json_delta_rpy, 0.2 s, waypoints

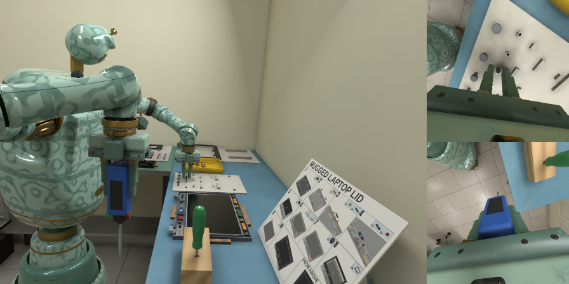R 363 -363 247, 0 0 -100, 100 1 0, 42. L 409 384 28, 0 1 -100, 93 37 0, 17. Base. Camera 572 -924 488, -3 98 -21, 100 5 7

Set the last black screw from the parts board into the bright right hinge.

{"right": {"position": {"x": 0.3, "y": 0.1, "z": 1.1}, "rotation": {"roll": 0.0, "pitch": 0.3, "yaw": 0.1}, "grip": 0.29}, "left": {"position": {"x": 0.1, "y": 0.4, "z": 0.2}, "rotation": {"roll": 0.3, "pitch": 0.0, "yaw": 0.2}, "grip": 0.08}, "base": {"forward": -0.1, "left": -0.7, "turn_left": 0.0}}
